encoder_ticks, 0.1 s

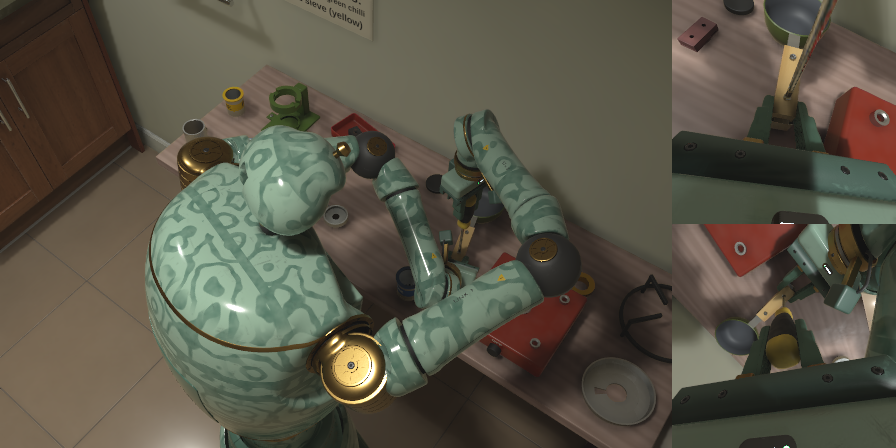R joints 117 15 -101 92 -103 100 131, 466 -28 216, 2 0 -100, -100 -5 -2, 28. L joints 90 -15 -115 87 101 -137 11, 457 -36 53, 67 43 -60, 54 -84 0, 25. Torso joints 328. Base. Camera -176 -598 1308, 31 51 -81, 83 -56 -4
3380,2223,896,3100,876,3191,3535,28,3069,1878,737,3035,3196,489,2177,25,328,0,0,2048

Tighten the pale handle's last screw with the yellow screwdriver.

3362,2226,913,3099,854,3206,3840,0,3069,1877,738,3032,3200,488,2175,0,328,0,0,2048
